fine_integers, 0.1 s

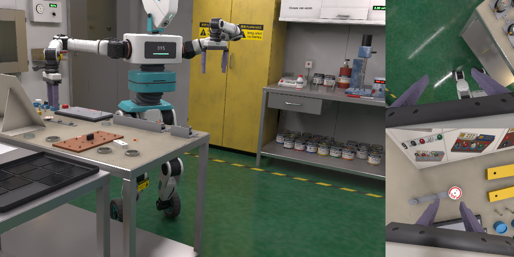R 159 -617 84, 0 0 -100, -99 -17 0, 60. L 382 220 271, 0 0 -100, 0 -100 0, 128. Base. Camera 2217 -1032 512, -82 51 -25, 51 86 5
15910,-61689,8374,-24019,20202,28,5970,38189,21965,27128,31402,16,2,12800,0,0,0

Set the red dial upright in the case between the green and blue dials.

14695,-63960,5846,-24036,20297,-14,5970,38198,21925,27215,31410,8,4,12800,0,3,4
